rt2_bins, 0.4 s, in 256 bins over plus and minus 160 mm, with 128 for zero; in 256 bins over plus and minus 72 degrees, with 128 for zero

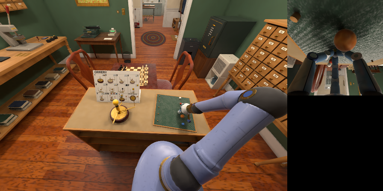R 519 -154 31, 53 5 -85, 34 90 27, 9, tips 0 -12 146, 11 7 146, -12 7 146. Base. Camera 19 155 741, 68 4 -74, 6 -100 0

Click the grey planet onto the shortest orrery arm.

0 127 132 159 128 128 129 255 128 128 128 128 128 128 128 128 128 128 128 128
